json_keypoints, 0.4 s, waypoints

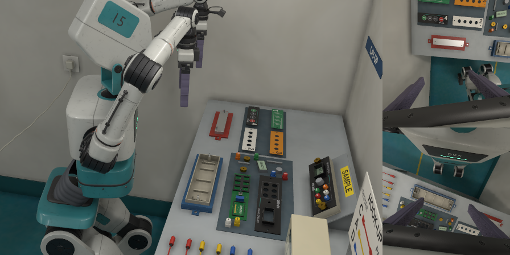R 305 -6 311, 0 0 -100, 0 100 0, 128. L 378 373 292, 0 0 -100, 0 -100 0, 128. Base. Camera 234 -1355 955, 7 87 -50, 100 -5 5
{"right": {"points": [305.2, -6.5, 431.4, 305.0, -80.2, 311.2, 305.1, 67.8, 311.6]}, "left": {"points": [378.3, 372.4, 412.2, 377.8, 298.6, 292.1, 377.9, 446.6, 292.3]}, "base": [0.0, 0.0, 0.000]}

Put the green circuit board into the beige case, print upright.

{"right": {"points": [304.8, -5.8, 431.5, 304.8, -79.7, 311.4, 304.9, 68.3, 311.5]}, "left": {"points": [377.1, 373.8, 412.2, 377.1, 299.8, 292.2, 377.1, 447.8, 292.2]}, "base": [33.5, -2.3, -0.145]}
